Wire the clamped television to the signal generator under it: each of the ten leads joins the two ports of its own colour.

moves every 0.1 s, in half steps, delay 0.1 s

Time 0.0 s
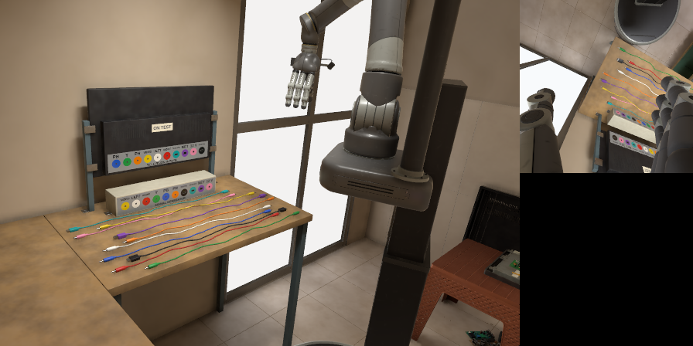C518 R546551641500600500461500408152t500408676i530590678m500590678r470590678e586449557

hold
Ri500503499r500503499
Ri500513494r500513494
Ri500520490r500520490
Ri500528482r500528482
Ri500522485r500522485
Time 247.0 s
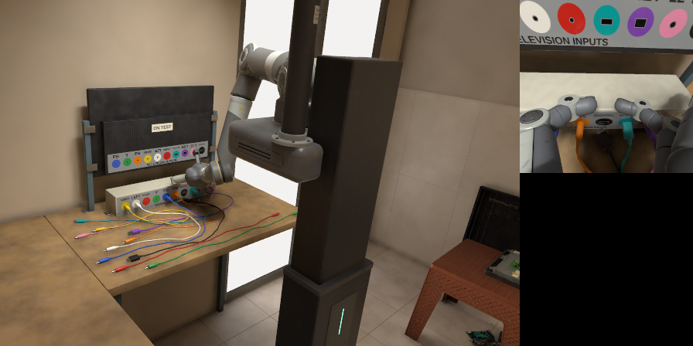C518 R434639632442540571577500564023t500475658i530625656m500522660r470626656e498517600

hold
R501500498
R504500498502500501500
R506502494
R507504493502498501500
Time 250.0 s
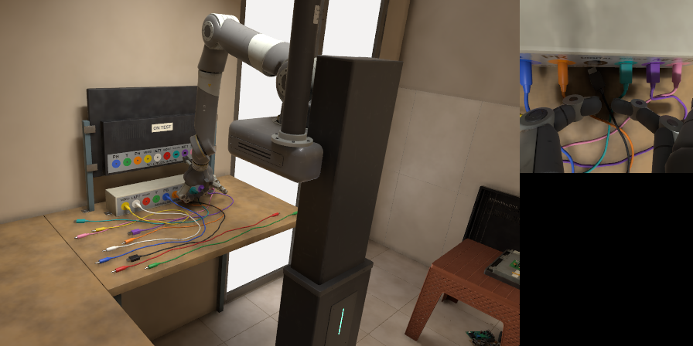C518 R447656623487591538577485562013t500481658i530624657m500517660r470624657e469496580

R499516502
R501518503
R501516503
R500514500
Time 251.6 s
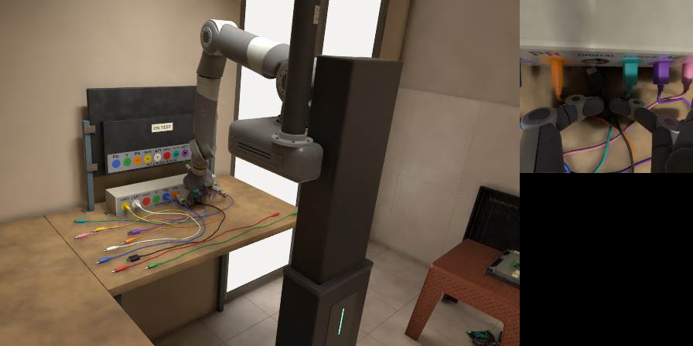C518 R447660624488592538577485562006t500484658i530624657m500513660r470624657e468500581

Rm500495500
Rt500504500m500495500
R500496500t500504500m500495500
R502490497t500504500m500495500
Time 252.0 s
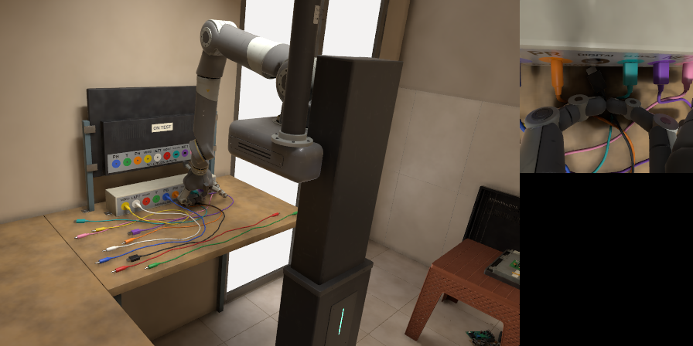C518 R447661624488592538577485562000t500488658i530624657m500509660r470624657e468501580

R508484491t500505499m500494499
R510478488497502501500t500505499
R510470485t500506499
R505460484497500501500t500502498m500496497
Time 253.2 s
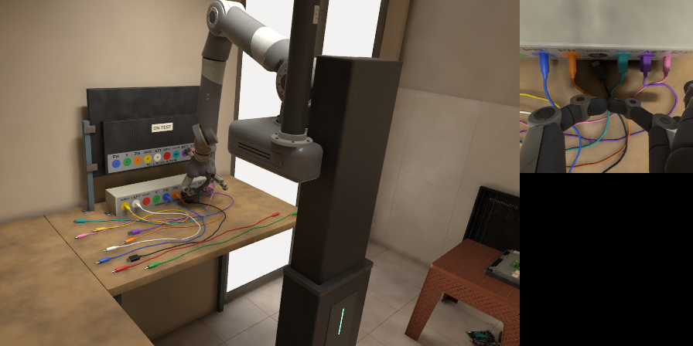C518 R449647619487593533578489562000t500489658i530615664m500509661r470617664e472486579

R493530514488506497500t500493499i500506495m500506499r500505496
R492540516488506497500t500490500i500506494m500510500r500508494
R493540514491504499500i500509492
R498536511496502499500
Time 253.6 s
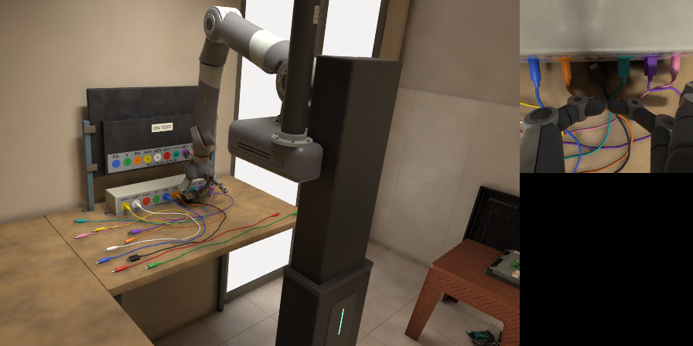C518 R448653622489596527580492560005t500485657i530617663m500513660r470622660e470492579

R500528507m500502500
R499520502500500500500i500504497r500502498
R499516502t500500501
R501514503t500501500i500500499m500499500
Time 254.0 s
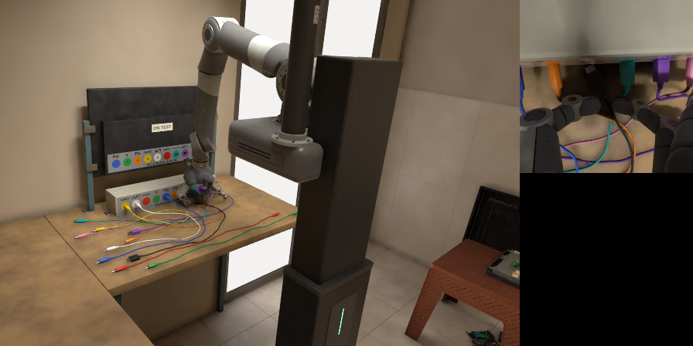C518 R447660623490596525580493559016t500479658i530624657m500518660r470623659e469498581

R503512499
R501508498m500499501
Rt500501500i500501500
hold
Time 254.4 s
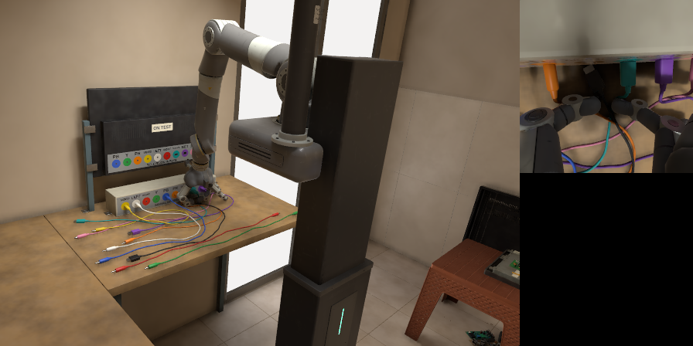C518 R447661624490596525580493559014t500480658i530624657m500517659r470623659e470500582

hold
Rt500505500m500496501r500502498
hold
Rm500496501
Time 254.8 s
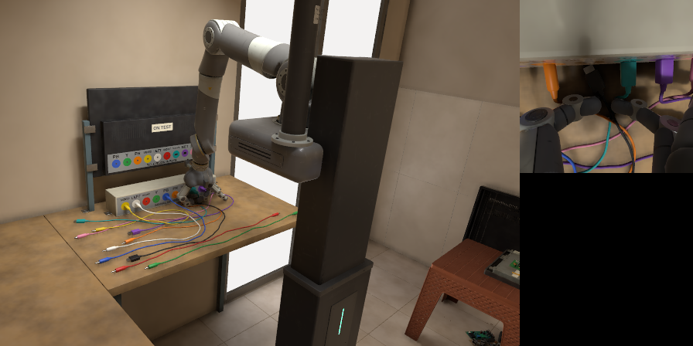C518 R447661624490596525580493560012t500481658i530625656m500516659r470623659e470500582

Rt500504500m500496500
Rt500504500m500495500
Rt500504500
Rt500504500m500496501
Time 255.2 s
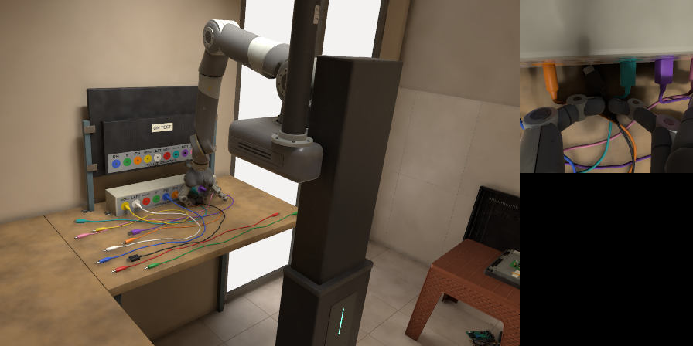C518 R448661624490596525580493559002t500487658i530625657m500511659r470622660e469500582

Rt500504500m500501501
Rt500504500
Rt500505499
Rt500505499
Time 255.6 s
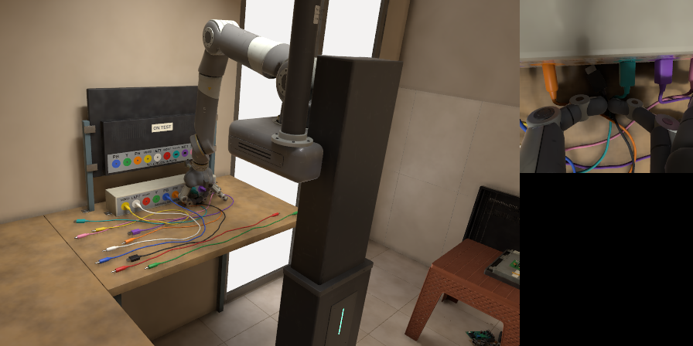C518 R448661624490596525580493559000t500489658i530625657m500512660r470622660e469500582

Rt500505499
Rt500505496i500498502m500491495r500501499
Rt500510492i500495505m500481489r500498502
Rt500514489i500491508m500474483r500494505
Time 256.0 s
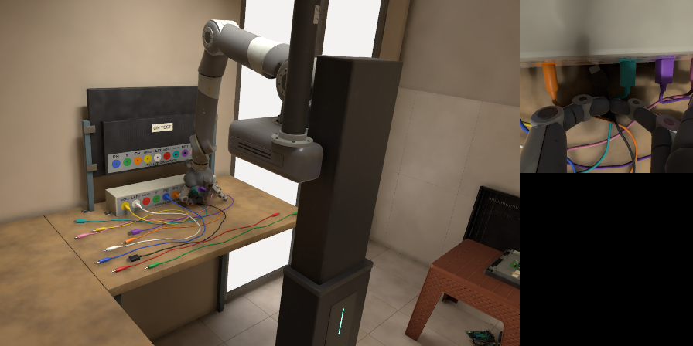C518 R447661624490596525580493559000t500493658i530625657m500513660r470622660e469500582

Ri500491507r500492506
R499500497i500492506r500491506
R498494496i500492506r500494505
R496490495i500492506r500496503
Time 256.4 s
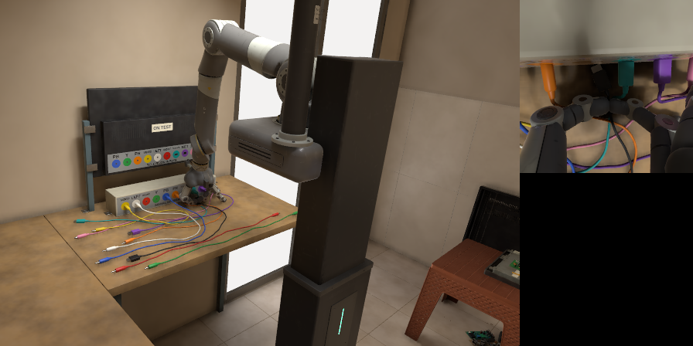C518 R448661624490596525580492559000t500493658i530618662m500512660r470613667e469500581

R499488494t500515489i500492506m500475483r500497502
R501488496i500492506
Ri500492505
R497496498i500492505r500499501
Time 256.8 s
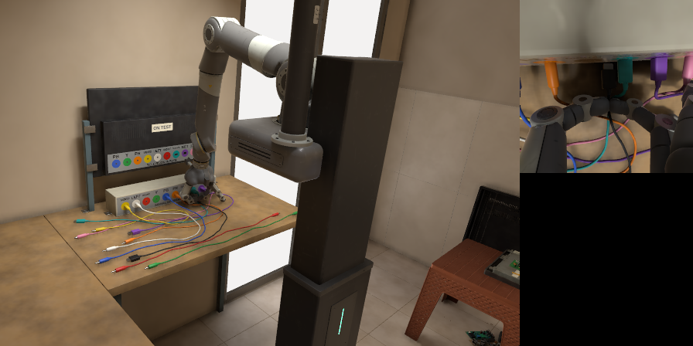C518 R448659623490596525580493559000t500493658i530614666m500511660r470608670e470498581

Ri500492505r500498501
Ri500492505r500499500
R497496498501500498500t500513490m500478486
R498494499502500497500t500511492i500492505m500480488
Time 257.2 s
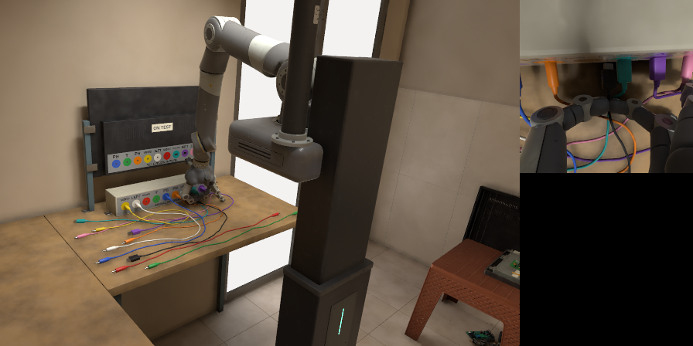C518 R448659623490596525580493559000t500493658i530612667m500511660r470604673e470498582

R497492498503500495500t500510493i500492505m500482490
R498488496505500496500i500492505m500483490r500506496
R498484496505500496500t500509493i500492505m500484491
R498482496503500495500i500492505m500485491
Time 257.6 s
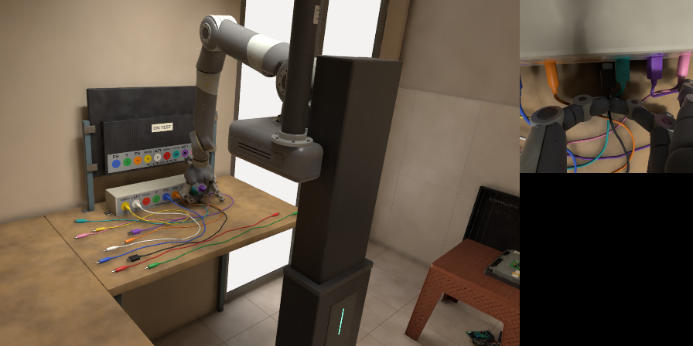C518 R449658623492596526581491558000t500492659i530608670m500511660r470601674e467497579

R498484496503498495500t500509494m500485492
Rt500508494m500486492
Rt500507495i500497501m500488493
Rt500505497i500498501m500492496
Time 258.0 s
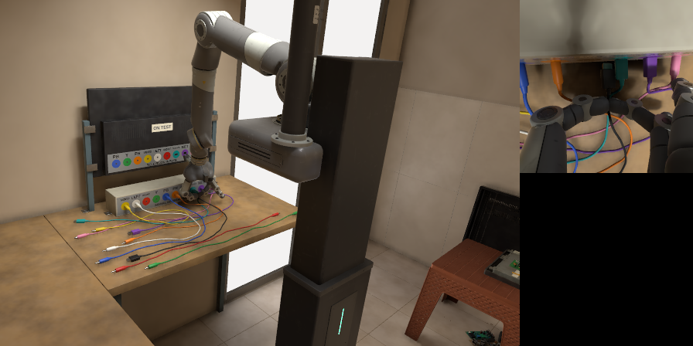C518 R449655623494596528580488559000t500492659i530602673m500511660r470602674e464495575

Rt500504497i500498501m500493497
Ri500496502
Ri500497501
hold
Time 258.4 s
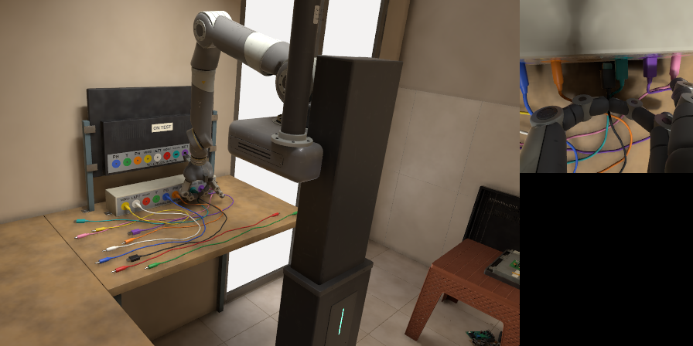C518 R449655623495596528580487559000t500492659i530601674m500511660r470602674e463495574

Ri500497501
Ri500496502r500506496
R496496495i500495502
R492490483502502501500
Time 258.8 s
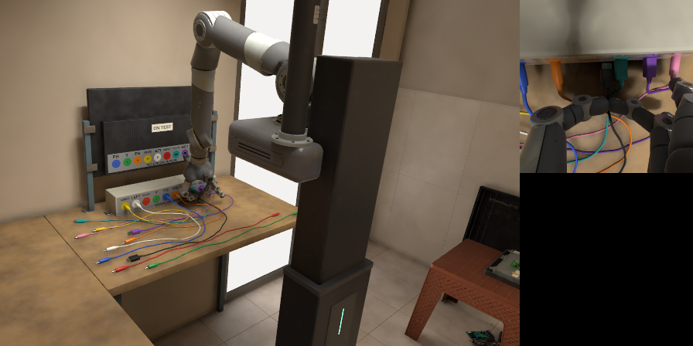C518 R449655623495596528580487559000t500492659i530599674m500511660r470602674e463495574

R493480478503502502500
R496464481502502504500
R499450487501502506500
R499442494504502505500m500493496
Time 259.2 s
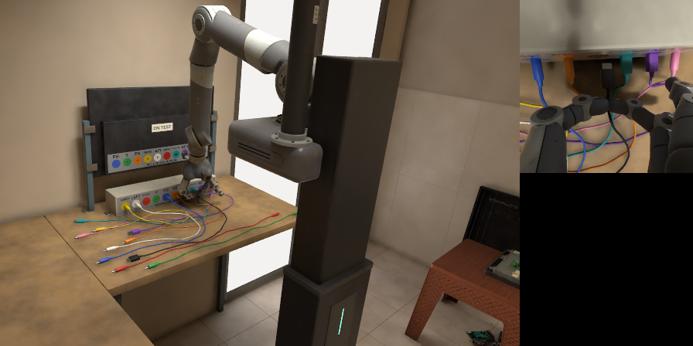C518 R447650619493595530581488557000t500492659i530595676m500511660r470603673e463489572

R494444506504502505500
R480454520503502507500
R468470534503502507500
R460486543501502506500
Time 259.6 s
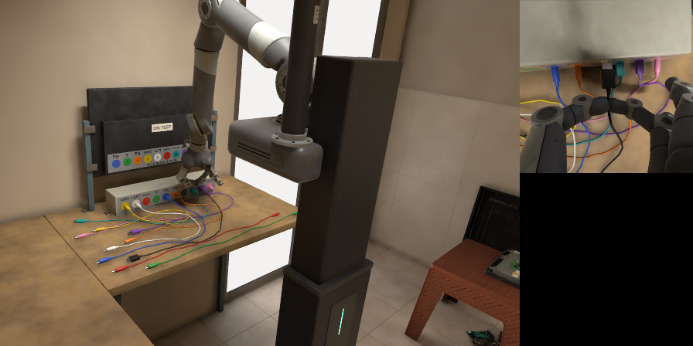C518 R445638620490594532582490556000t500492659i530595676m500511660r470603673e468479571

R461502541
R468514534499500502500
R477518524
R492522512
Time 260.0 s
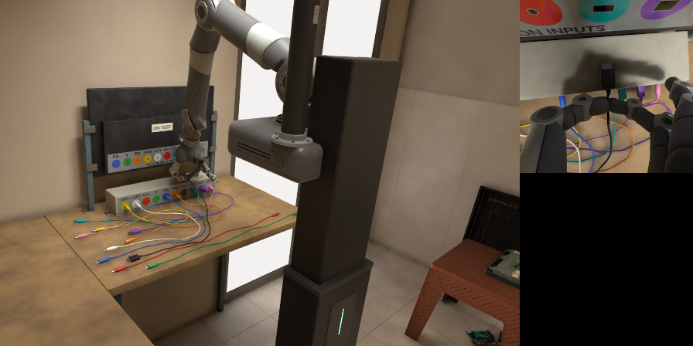C518 R437638629487594532583492555000t500492659i530595676m500511660r470603673e465483570

R499518502
hold
R500500500
hold
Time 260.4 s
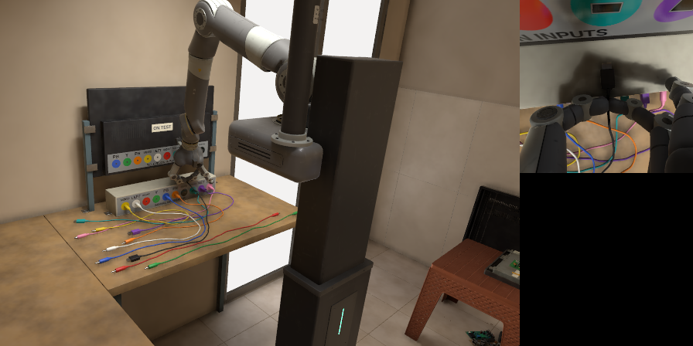C518 R436641631487594532583492555000t500492659i530595676m500511660r470603673e464487571

hold
R501502503499498502500t500503497i500502499m500494497r500506496
R501502503498498503500t500498498i500513493m500499498r500514490
R502502504498498506500t500492499i500520488m500504499r500519486
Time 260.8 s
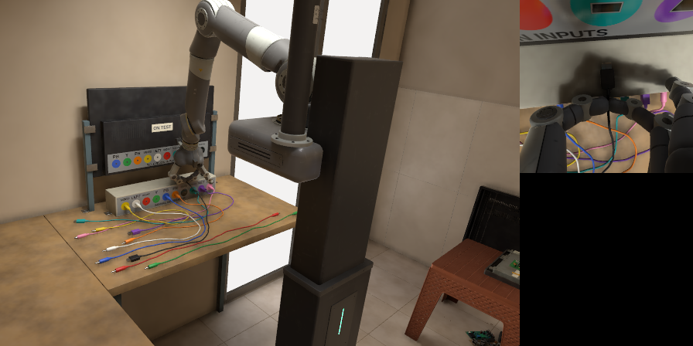C518 R436641631486594532583493556000t500492659i530596676m500511660r470604673e465487572

R501500506499496509500t500490499i500522486m500506500r500518486
R502500508503496509500t500491500i500518487m500506501
R500500507506496509500i500512491r500509492
R499500502506498506500r500505496
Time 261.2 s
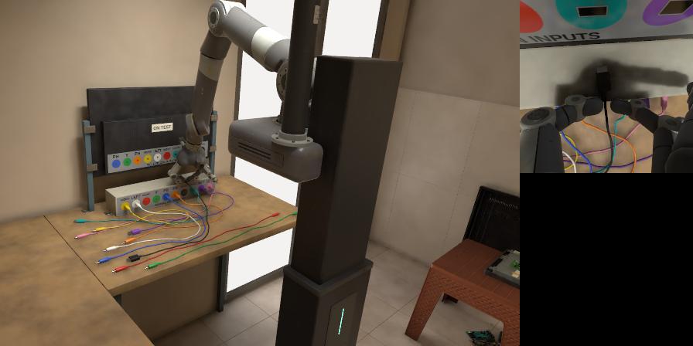C518 R436642632480592533582497558010t500482658i530620661m500516660r470619662e473486579

Rr500505496
Rr500504496
Rr500502498
R502500501502500501500t500496500m500504500r500502498
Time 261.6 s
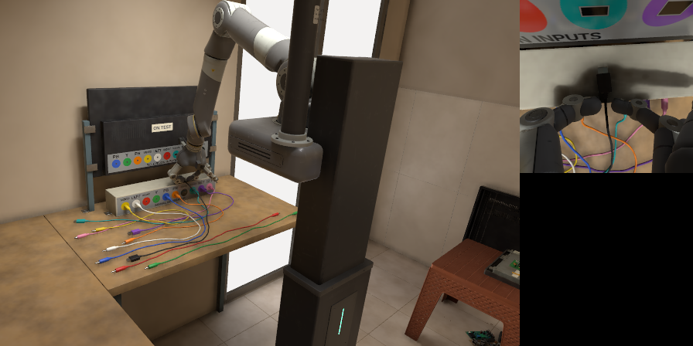C518 R435642632478591534581498558013t500481658i530624657m500517660r470623659e477487582

R502500501511500509500r500503497
R501500498522498517500m500503500e561518545
R500498500528498523500
R494498501530498524500
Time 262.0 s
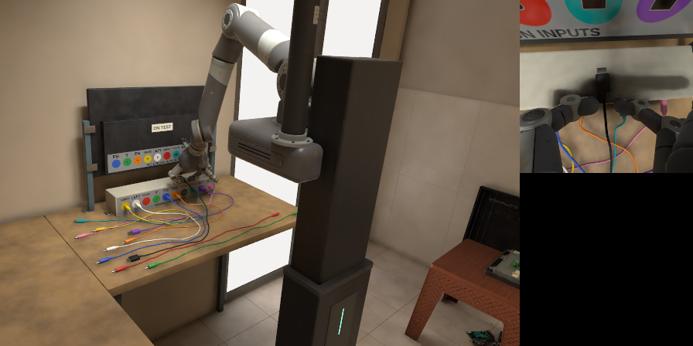C518 R436641633470585544581498559020t500478657i530624657m500520660r470622659e483488587

R493498503530498524500
R493500503530498524500r500504496
R493502503528500523500
R494502506526500522500
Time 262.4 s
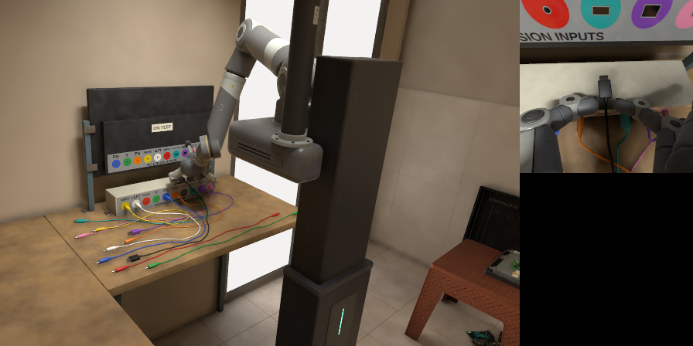C518 R434641634457567560581499559020t500477657i530624657m500520660r470622659e494499596

R492502505520498518500
R495504504514498512500
hold
hold
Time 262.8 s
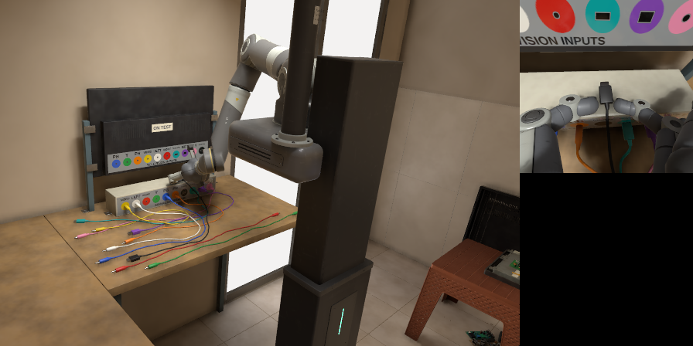C518 R433641635450554568580499560020t500477657i530624657m500520660r470622659e498510599

hold
hold
R500504500499500502500
R500506500
hold
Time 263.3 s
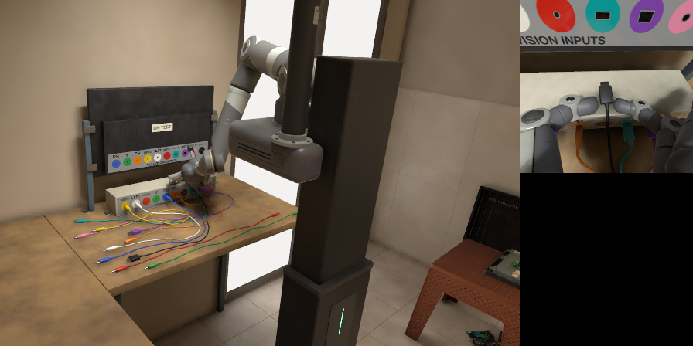C518 R432641635449553568580500560020t500477657i530624657m500520660r470622659e499511600

hold
R498502496500500500500t500500501
R494500491
hold
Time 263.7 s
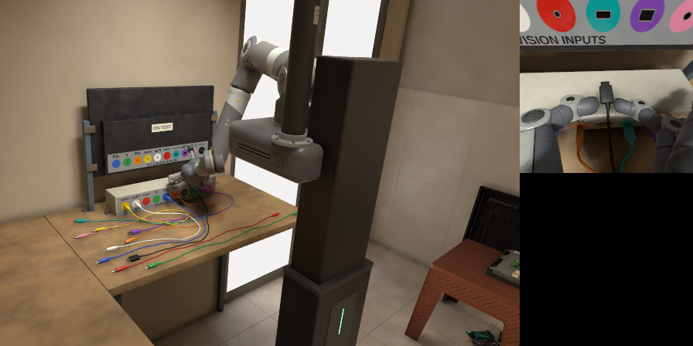C518 R432641635449553568580500560020t500478657i530624657m500520660r470622659e499512600

hold
Rt500500501
hold
Rr500503498
R502500504t500502499i500498502m500495498r500501499
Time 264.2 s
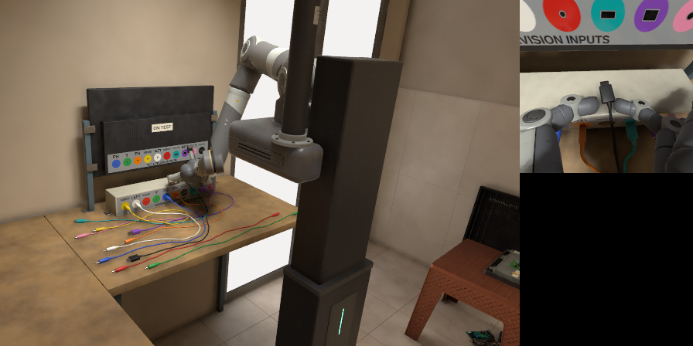C518 R432641634449553568580500560019t500478658i530624657m500520660r470622659e499512600

R507500507t500506497i500493506m500489495r500498502
R511500509t500510495i500493506m500483491r500493506
R509500508i500492506m500486493r500492506
Rt500500501i500505496m500503502r500504497
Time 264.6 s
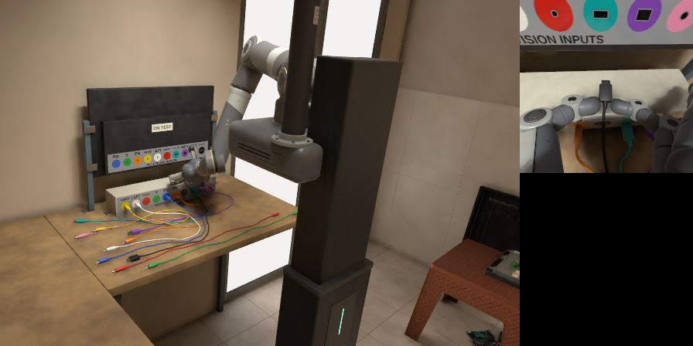C518 R433641635449553568580500560013t500479657i530619662m500516658r470620662e500511600

Ri500507494
Rm500504503
Rm500502501
Ri500503497
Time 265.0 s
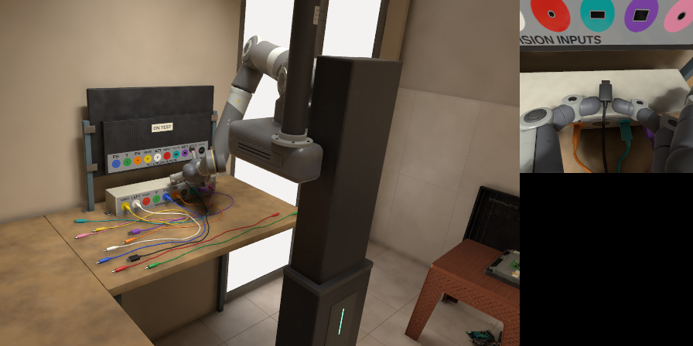C518 R433641636449553568580500560016t500480658i530622660m500519661r470624658e500511600

Ri500505496
hold
Ri500503497
R497502501t500500501
R494502501
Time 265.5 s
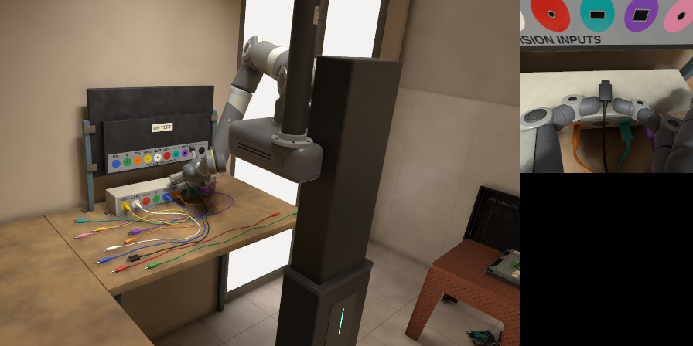C518 R433641636449553568580500560016t500480658i530625657m500519660r470624657e500511600

hold
Rt500499501
hold
Rt500498501
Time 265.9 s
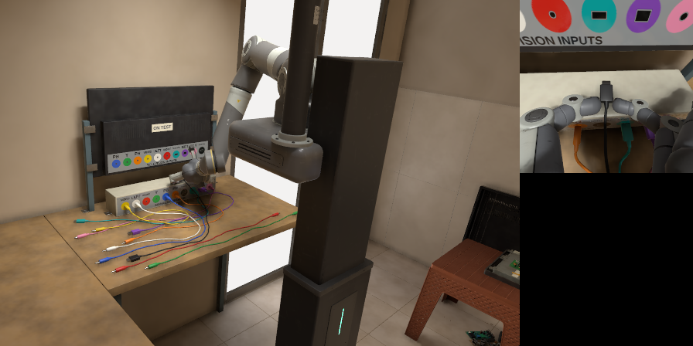C518 R433641636449553568580500560015t500481658i530625656m500519660r470624657e500511600

Rt500503501m500495500
Rt500504501
Rt500504500m500494499
Rt500503498i500499501m500493496r500499501
R499502502t500511493i500493506m500479487r500494505
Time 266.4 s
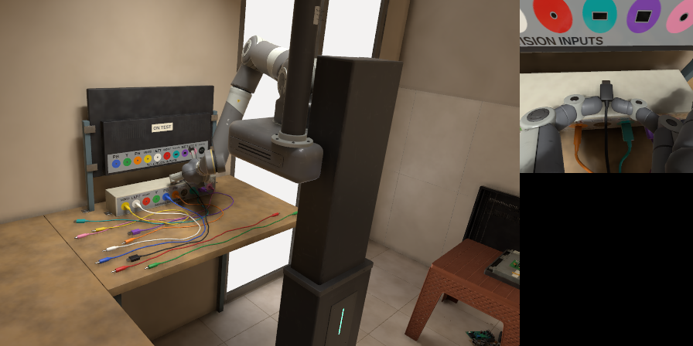C518 R433641635449553568580500560012t500482659i530625656m500517662r470624657e500511600

Rt500518487m500469477r500493506
Rt500521486i500493506m500466474r500492506
Rt500522485i500492506m500464473r500492506
Ri500492506r500492506
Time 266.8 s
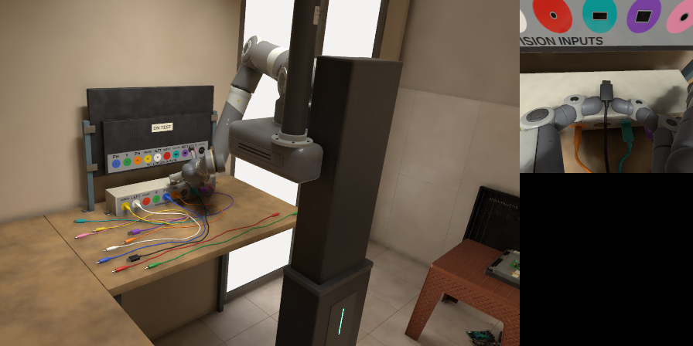C518 R433641636449553568580500560012t500482658i530618663m500517661r470617663e500511600

Ri500492506r500492505
Ri500492505r500492505
Ri500492505r500492505
R499502502500498500500i500492505r500492505
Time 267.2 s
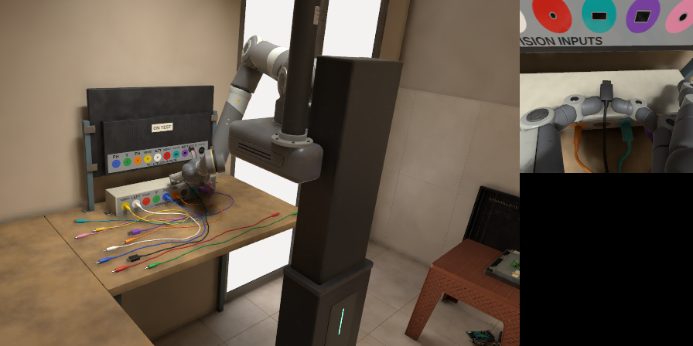C518 R433641636449553568580500559012t500482659i530608670m500517661r470612667e500511600

Ri500492504r500492505
hold
R498502499
R499502497i500496502r500492505
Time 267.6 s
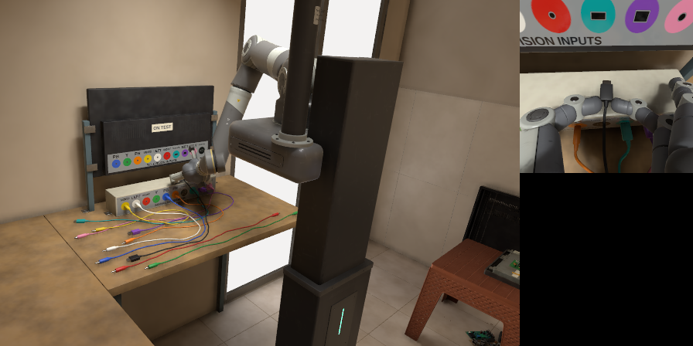C518 R433641636450553568580500559012t500482659i530599674m500517661r470610668e500511600

R502502494
R503502492i500496502r500492505
R503502492m500465474r500492505
R503502495r500492505
